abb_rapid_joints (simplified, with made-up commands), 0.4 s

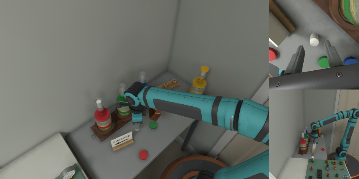R joints -6 -13 124 0 69 141, 501 48 850, 0 0 -100, 71 -71 0, 42. Camera 194 389 1595, 46 -50 -73, -75 -67 -2
MoveAbsJ [-6.2,-12.8,123.9,0.0,68.7,141.2], v10, fine, tool0;
g_MoveTo 42.3;

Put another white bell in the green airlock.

MoveAbsJ [-6.3,-12.4,124.7,0.0,67.5,141.3], v10, fine, tool0;
